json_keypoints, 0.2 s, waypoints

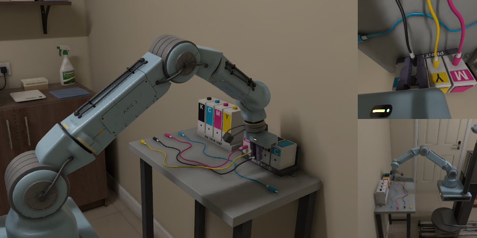R 711 3 60, 14 -1 -99, 2 100 -1, 11. Camera -62 -721 525, 53 79 -32, 83 -55 0
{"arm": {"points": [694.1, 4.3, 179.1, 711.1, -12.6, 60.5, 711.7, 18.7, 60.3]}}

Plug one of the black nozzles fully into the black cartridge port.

{"arm": {"points": [703.5, 3.6, 176.5, 720.6, -7.8, 57.9, 720.8, 12.6, 57.7]}}
